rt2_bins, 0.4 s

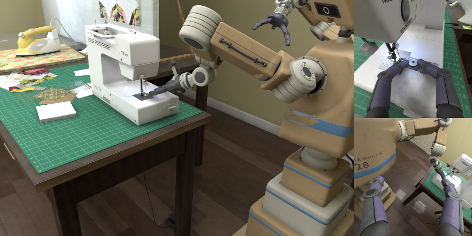R 325 -59 291, -34 84 -41, 80 49 35, 126, tips 0 -74 146, 0 74 147. L 524 387 89, 85 26 -45, 30 -95 1, 14, tips 0 16 146, 0 -14 146. Camera -311 1021 494, 66 -60 -44, -66 -75 3

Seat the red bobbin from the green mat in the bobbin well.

0 128 128 128 128 128 128 0 128 128 128 128 128 128 129 128 128 128 128 128 225 128 133 129 128 122 130
